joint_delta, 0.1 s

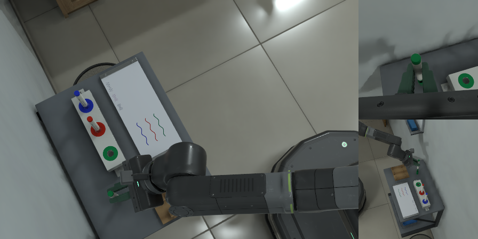R joints 21 38 69 23 29 149, 715 -270 132, 73 -7 -68, -10 -99 0, 11. Torso joints 293. Base. Camera 614 -147 1181, -9 -21 -97, -93 37 0

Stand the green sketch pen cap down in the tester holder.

R500501501502498498489
